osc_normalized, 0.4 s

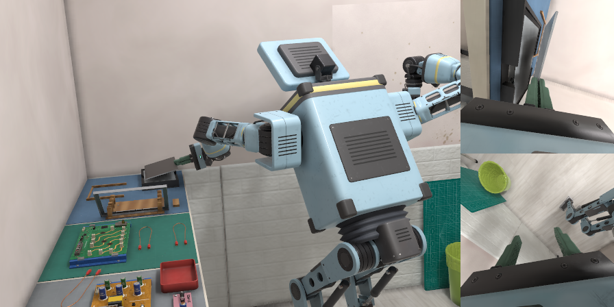R 198 -471 1027, -1 0 -100, -74 68 0, 67. L 674 423 859, 22 95 -20, 4 19 98, 2. Base. Camera -1377 1008 1411, 90 -37 -24, -39 -92 -6

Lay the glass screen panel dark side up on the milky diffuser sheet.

[0.000, 0.000, 0.000, 0.000, 0.000, 0.000, -0.22, 0.003, 0.015, -0.046, 0.040, 0.018, 0.000, 0.99, 0.000, 0.000, 0.000]
